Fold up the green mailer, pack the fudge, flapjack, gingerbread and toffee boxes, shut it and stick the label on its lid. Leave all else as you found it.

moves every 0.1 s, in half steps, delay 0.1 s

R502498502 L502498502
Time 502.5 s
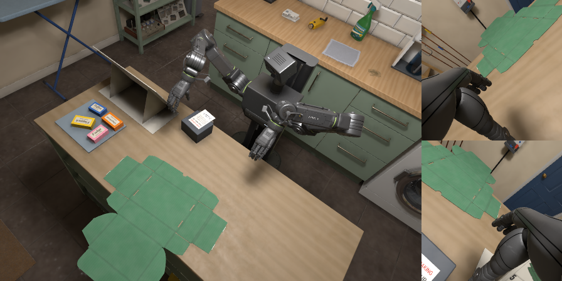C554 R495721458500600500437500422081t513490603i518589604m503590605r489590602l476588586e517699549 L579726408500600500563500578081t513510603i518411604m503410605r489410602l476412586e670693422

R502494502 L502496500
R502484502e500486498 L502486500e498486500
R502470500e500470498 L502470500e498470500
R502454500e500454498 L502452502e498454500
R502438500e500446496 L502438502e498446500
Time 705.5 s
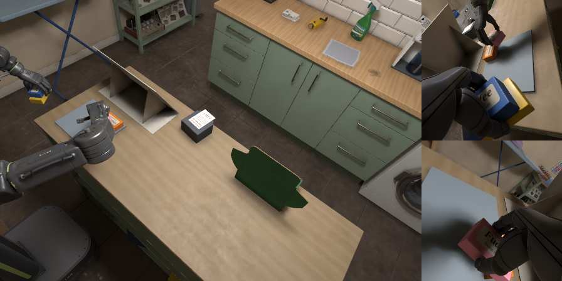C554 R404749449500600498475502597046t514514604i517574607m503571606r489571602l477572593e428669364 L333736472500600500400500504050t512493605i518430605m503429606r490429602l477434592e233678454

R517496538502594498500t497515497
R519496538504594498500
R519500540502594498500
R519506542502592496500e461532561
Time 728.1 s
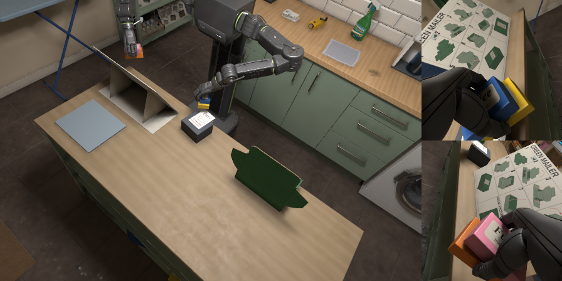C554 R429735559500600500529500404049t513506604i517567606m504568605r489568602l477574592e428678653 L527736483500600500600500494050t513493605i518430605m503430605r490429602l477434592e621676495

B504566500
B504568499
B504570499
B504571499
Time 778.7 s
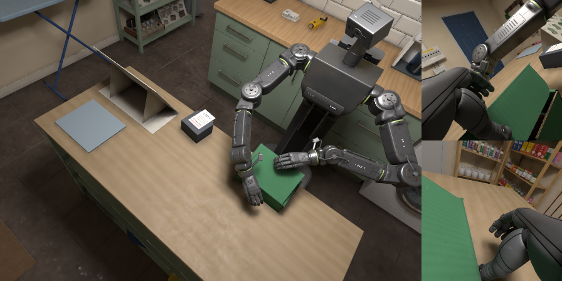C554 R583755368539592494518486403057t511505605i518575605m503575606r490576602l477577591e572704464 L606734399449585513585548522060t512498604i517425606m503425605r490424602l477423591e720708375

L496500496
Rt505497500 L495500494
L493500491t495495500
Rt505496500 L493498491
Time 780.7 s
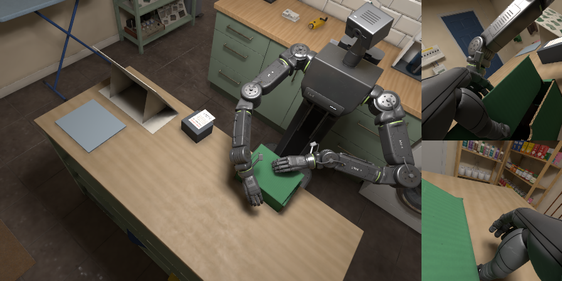C554 R583755368539592494519486403058t512504605i518575605m503575606r490576602l477577591e572704464 L606742399448584513585549522059t512496605i517424605m503424605r490424602l477423591e721713377

Li500502500
Lt500495500r500505500l500504501
Lt501491500i500504500m500503500l500505501
hold
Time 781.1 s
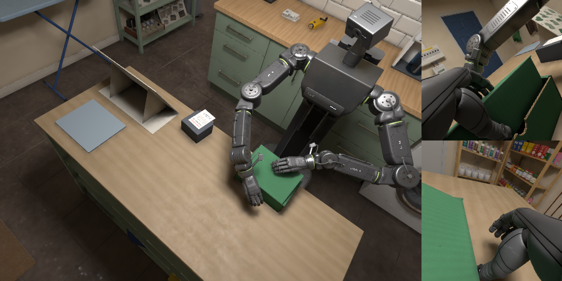C554 R583755368539592494519486403058t512504605i518575605m503575606r490576602l477577591e572704464 L607743399448584513584549522060t513496605i518424605m503424605r490427602l477427592e722714378

Lt499492500r500501500
L498502500499500492500t499497500i500501500m500501500l500499500
L498504502498498478500t499501500i500499500m500499500r500499500
L498504504495496463500t499502500i500498500e452452474
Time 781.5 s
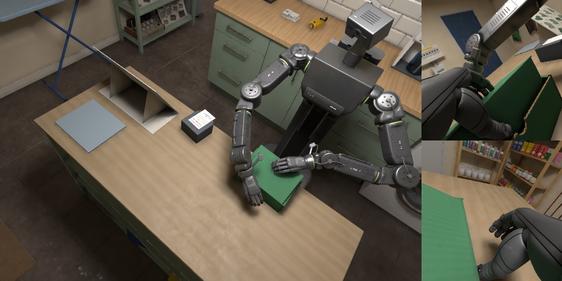C554 R583755368539592494519486403058t512504605i518575605m503575606r490576602l477577591e572704464 L607744399451586513586546522061t514497605i518424605m504424605r490427602l477427592e720713377

L498504506494494455500t499502500i500498500m500498500r500498500l500499500
Rt507495499 L498504506492494451500r500498500
L498504506492496449500t498498500l500498500
L498504504492498449500
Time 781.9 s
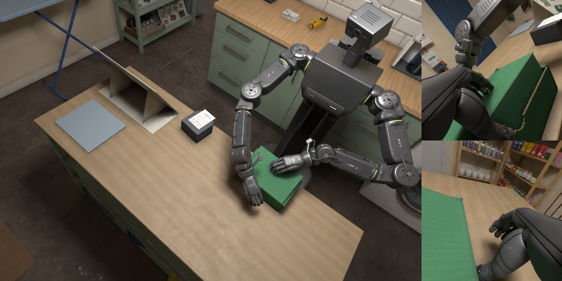C554 R583755368539592494519486403060t514503604i518575605m503575606r490576602l477577591e572704464 L607745399473596508594525524067t514501604i518422605m504421605r490425602l477425592e711705373

L498504506492500449500t498497500e419448489
R500496502t504497500 L496506506492500449500
R494492498 L494506505492500451500t497497501
R482476499 L494508503492502453500t497496501m499502501
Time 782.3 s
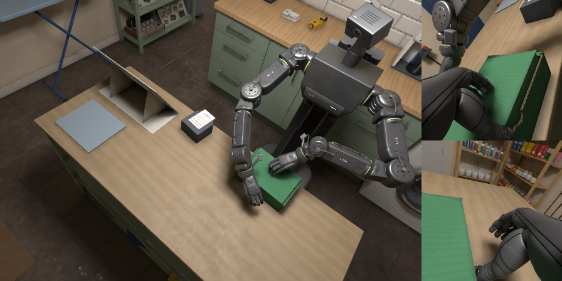C554 R582755368539592494518486403061t516502604i518575605m503575606r490576602l477577591e572704464 L607746400499600504597500524066t513500604i518422605m504421605r490425602l477426592e699698372

R468454503t502498500 L494510503491502457500
R455432516t498501500e479460510 L496510504493502465500t501500500
R445414532t495503501 L498506504496502478500
R438412551496506504500t495504501 L502506502
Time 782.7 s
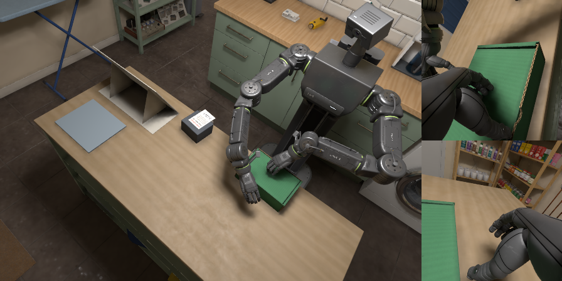C554 R576746369539592494518486403061t516501604i518575605m503575606r490576602l477577591e570699466 L606747400519598500596482523063t512498605i517422605m503422605r490425602l477426592e689694373

R432426575491512507500t497503500
R428442592487520511500 L504508502500500496500
R425450604483524513500e426468640
R425454608483524513500e440470640
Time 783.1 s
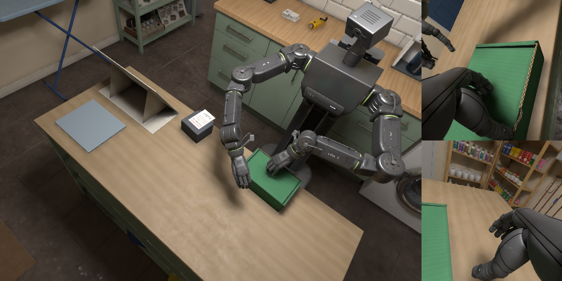C554 R564735382533593485510481402058t513504604i518575605m503575606r490576602l477577591e557693484 L606747400520598499595481523064t513498605i517422605m503422605r490425602l477426592e688693373

R427456608483524513500e455468637 Lm501501501
R440466591485520509500
R463478559
Li500500501
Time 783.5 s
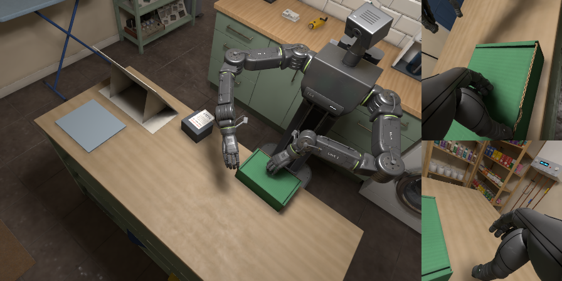C554 R554729396525593473500473404058t513504604i518575605m503575606r490576602l477577591e552688503 L606747400520598499595480523064t513498605i517422605m503422605r490425602l477426592e688694373

hold
hold
L504510500
hold
R502498500500500502500 Li501499500m501500500
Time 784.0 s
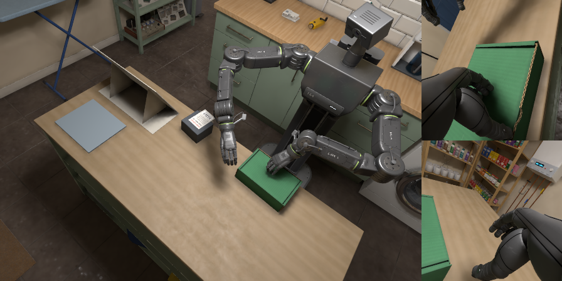C554 R553729397525593473499472404058t513504604i518575605m503575606r490576602l477577591e551688505 L606747400520598499595481523064t513498605i517422606m503422606r490425602l477426592e688694373

Rt500499500i500501500
Rt500496501i501504501m500503500r500494499l500499501
Rt500491500i501508500m501508500r500476492l501488502
Rt500488499i502509500m502512500r501461472l505463493
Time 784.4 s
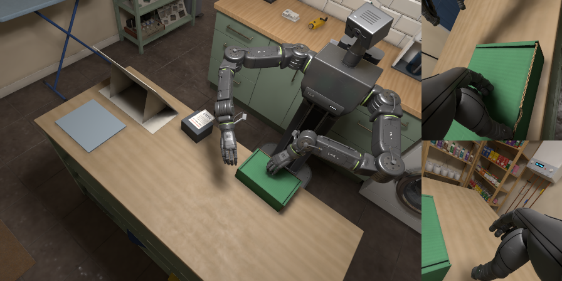C554 R553729397524593473500472404066t513500605i518579606m503578606r490567601l477574592e551688505 L606747400520598499595481523064t513498605i518422606m504422606r490425602l477426592e688694373

Rt500490498i502510498m502512499r502466460l506456472 Li501499500
Rr502484465l503472460 Li501499499m500499499
Rr501496482l501491469
Rl500501484
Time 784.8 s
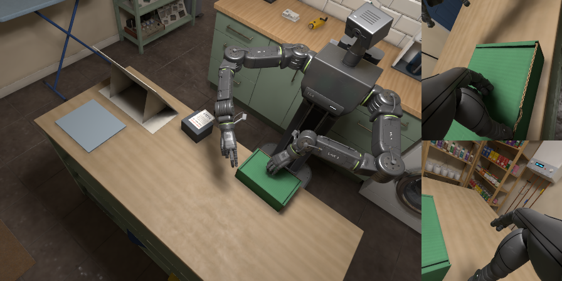C554 R553729397524593473500472404081t513490603i520587605m505589605r492534560l482532556e551688505 L606747400520598499595481523064t513498605i518422605m504422605r490425602l477426592e689694373

Rr500499496l501500495
Rr500501497l500501497
Rr500501497l500500499
Rr500500499
Lm499499501
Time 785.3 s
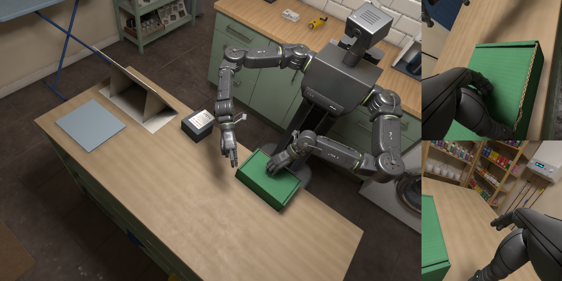C554 R553729397524593473500472404081t513490603i520588605m505589605r492534556l482532551e551688505 L606747400520598499595480523064t513498605i518421604m504422605r490425602l477426592e688694373

R523504494496494496500t500510501i500495500m500494500 Li500500501
R566510483487484489500t500516501i500489500m500488500l500501500
R610512475477472482500t500516501i500489500m500487500
R639510473468466477500t500514501m500487501
R648502478458466471500t500513500i500493499m500487500
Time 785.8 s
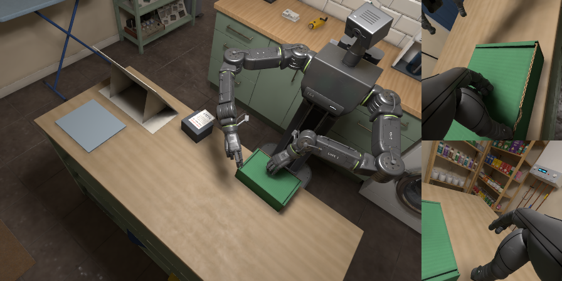C554 R564730395532589469507465407059t513505604i520576606m505577605r492534556l482533550e552695503 L606747400520598499595480523064t513498605i517422605m503422605r490425602l477426592e688694373

R643490490451472464500t500512500i500489500m500488500 Li501499500
R622480502443480461500t500510500i500488500m500488500e539622517
R589472517439494461500t500503500i500488500m500495500e549632536
R549470534439508461500t500502500i500495500m500495500e566642556
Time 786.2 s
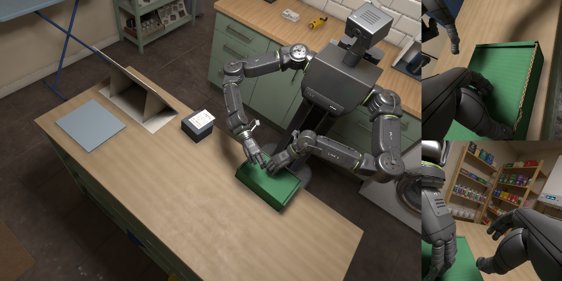C554 R586728392553571453512440421032t513518605i520564605m505562605r492534556l482533551e557712505 L606747400520598499595481523064t513498605i517422605m503422605r490425602l477426592e688694373

R506474551443522463500t500502500i500495500m500496500e588654573
R466486569446536468500t500505499i500499499m500497499r500500499l500500499e611654589
R431502589454548474500t500501500i500498500m500499500e632644599
R409520605463556481500t500504499i500497499m500498499e642622604
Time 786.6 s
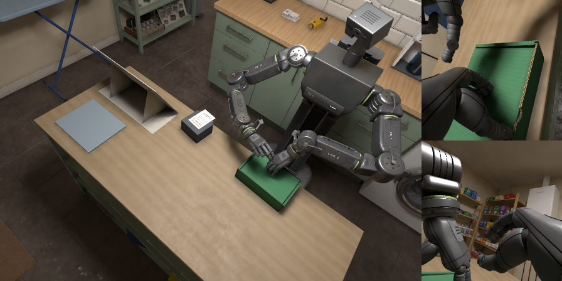C554 R588723399556542429491418444024t513521604i520559605m505558605r492534555l482533550e572736517 L606747400520598499595481523064t513498605i517422605m503422605r490425602l477426592e688694373

R398534616473560488500t501511497i499494499m500494498r500500498l501500498e640594602
R400544622483560493500t500501500i500501500m500500501r500500501l501500500e631566597 Li502500501
R405548627490558497500t500496501i500502501m500502501r500500501e621546590 Lm500498500
R413550629498556502500l500500501e614528584
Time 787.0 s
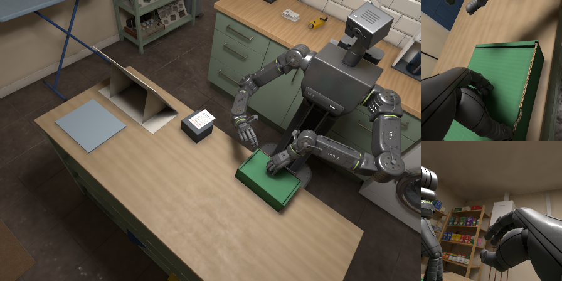C554 R572727417533527410470412463017t513527603i520556605m505556605r492534555l482533549e593748534 L606747400520598499595481523064t513498605i517422605m503422605r490425602l477426592e688694373

R421550632502554504500m500501500e608516579
R429550635507552507500 Li501499500m500501500
R437546637511550509500
R442542642515548511500 Li501499499
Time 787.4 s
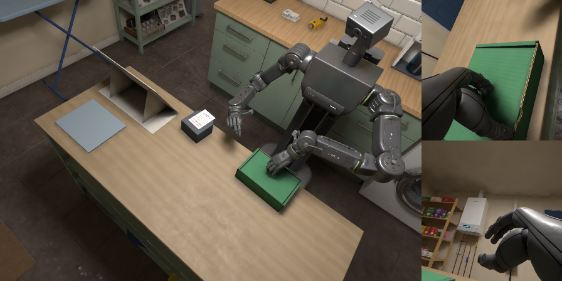C554 R559735438505529404463412472025t513521604i520558605m505558605r492534556l482533550e609750546 L606747400520598499595481523064t513498605i518422606m503421605r490425602l477426592e688694373

R448538644517546513500e593484562
R456534647521544516500e589478559
R462528651525542516500e586472557
R468522652527542518500e584466555
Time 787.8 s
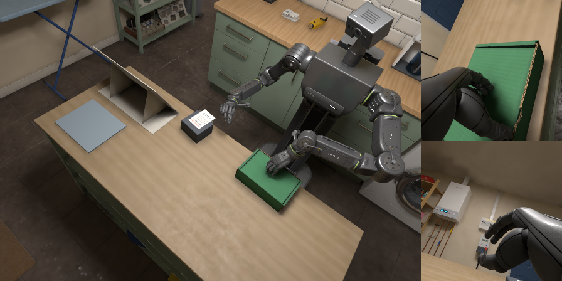C554 R550741461479537410462412472025t513521604i520558605m505558605r492534556l482533550e624746556 L606747400520598499595481523064t513498605i518422605m503422605r490425602l477426592e688694373

R473514654531540519500e582460551
R472516624529534516500e559470535
R461524561519522512500e514494505
R452532502e473516482
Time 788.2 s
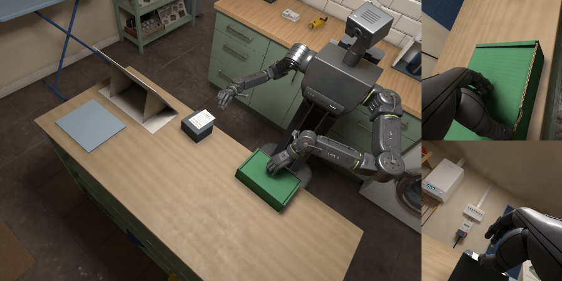C554 R544744484457548423464413466025t513521604i520558605m505558605r492534556l482533550e634742562 L606747400520598499595480523064t513498605i518421605m503421605r490425602l477426592e688694374

R450532468
R461524465
Li500500501
R491504489
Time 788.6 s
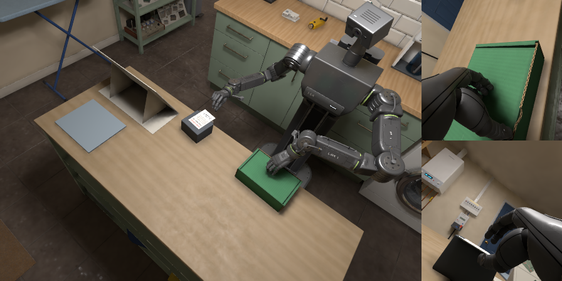C554 R537749481455548425464413465025t513521604i520558605m505558605r492534556l482533550e627745558 L606747400520598499595480523064t513498605i518422605m503422605r490425602l477426592e688694373

hold
hold
Li501499500
hold
hold
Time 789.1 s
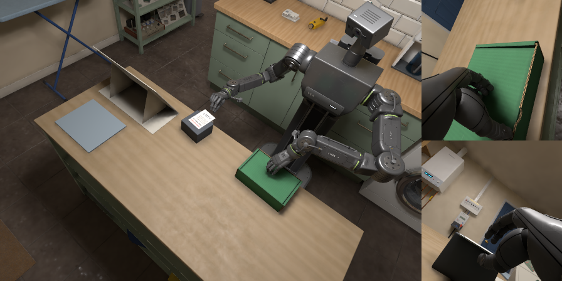C554 R536749480454549426464413465025t513521604i520558605m505558605r492534556l482533550e627745558 L606747400520598499595481523064t513498605i517422605m503422605r490425602l477426592e688694373

hold
R500500498
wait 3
R493500489t500503500i500498500m500498500
R482502478t500506500i500495500m500495500 Li501499500
R472504472i500495500
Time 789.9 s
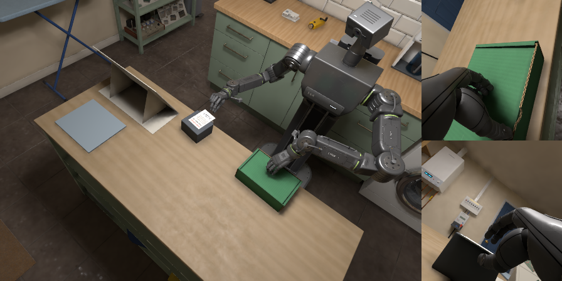C554 R535749479454549425464413465023t513522605i520557605m505557605r492534556l482533550e625746557 L606747400520598499595481523064t513498605i517422605m503422605r490425602l477426592e688694373

R470506469t500505500i500495500m500495500 Li501499500
R472504472t500504500i500495500m500495500 Li502499500
R478502476t500504500i500495500m500495500 Li502499499
R485498485t500504500i500494500m500495500
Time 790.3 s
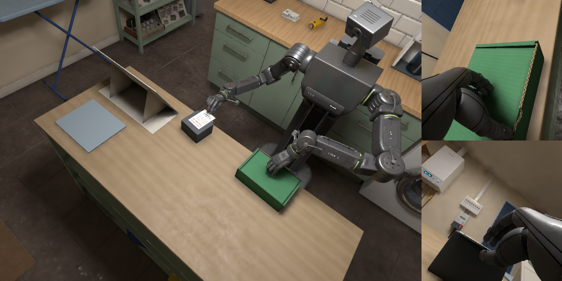C554 R531750474454549425464413465010t513528605i520551606m505551605r492534556l482533550e619748553 L606747400520598499595481523064t513498605i518422605m503422605r490425602l477426592e688694373

Rt500504500i500494500m500495500
Rt500505500i500494500m500495500 Li501499500
Rt500505500i500495500m500499500
Rt500504499i499497499m500498499
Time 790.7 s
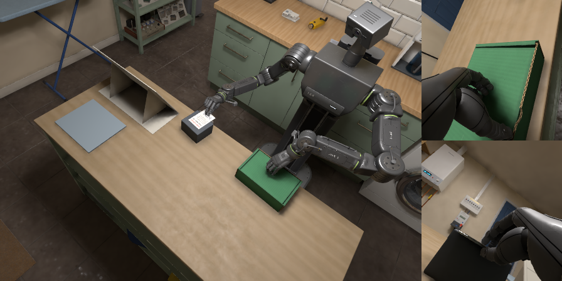C554 R529750473454549425464413465001t513532605i520545606m505546606r492534556l482533550e618748553 L606747400520598499595480523064t513498605i518422604m504422605r490425602l477426592e688694374

Rt501510496i498495497m499495497r500500498l500500499 Li501499501
Rt502516493i498492496m499491495l500500498
Rt502517492i498492495r500500497
Rt502515493i498492496l501500498
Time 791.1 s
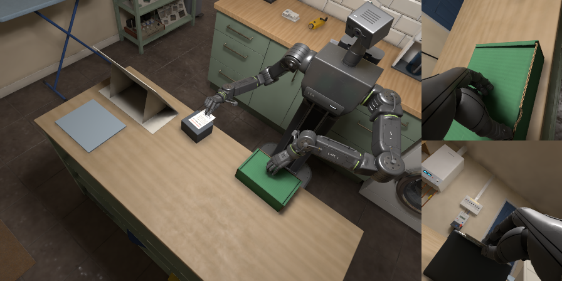C554 R529750473454548425464413466000t513534604i520543606m505546605r492534554l482533548e618748553 L606747400520598499595480523064t513498605i518421605m504422605r490425602l477426592e688694373

Rr500500498l501500498
Rr500500498
Ri498491496r500500498l500500498
hold
Rt502513495r500500498l500500498
